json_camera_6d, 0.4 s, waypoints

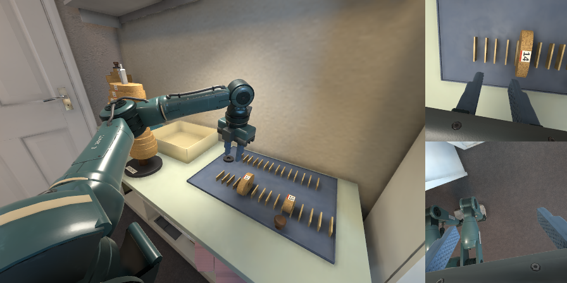R 448 243 -27, 0 90 44, 74 29 -60, 110. L 69 44 526, -1 81 58, 70 42 -58, 36. Base. Head 42 26. Camera 428, 0 -90 -44
{"right": {"position": [0.448, 0.243, -0.027], "rotation": [0.670, -0.325, 0.667, 0.742, 0.292, -0.603], "gripper": 0.110}, "left": {"position": [0.069, 0.044, 0.526], "rotation": [0.713, -0.401, 0.575, 0.701, 0.420, -0.576], "gripper": 0.036}, "base": [0.000, 0.000, 0.000], "head": [0.734, 0.453]}

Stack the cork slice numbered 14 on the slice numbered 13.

{"right": {"position": [0.448, 0.243, -0.027], "rotation": [0.670, -0.324, 0.668, 0.742, 0.292, -0.603], "gripper": 0.110}, "left": {"position": [0.125, 0.095, 0.548], "rotation": [0.602, -0.341, 0.722, 0.798, 0.269, -0.539], "gripper": 0.036}, "base": [0.000, 0.000, 0.000], "head": [0.732, 0.454]}
